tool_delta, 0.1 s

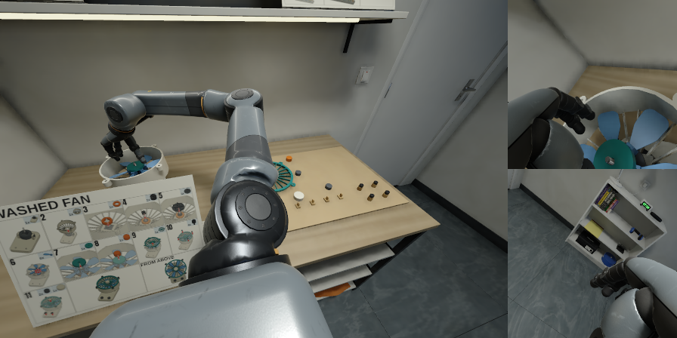R 439 285 -252, 0 100 0, 97 0 25, 96, tips 17 -13 122, 29 106 123, 6 107 125, -18 107 121. L -460 367 511, -1 100 -1, 97 1 -25, 94, tips 17 11 123, 29 -104 124, 6 -95 125, -13 -40 67. Base. Head 76 40. Camera 552, 0 64 77, 100 0 0

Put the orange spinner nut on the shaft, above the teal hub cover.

R500500500t500500500i500500500r500500500 L500500500500500500502t501502500i500497500m500489499r500500499 B500500500
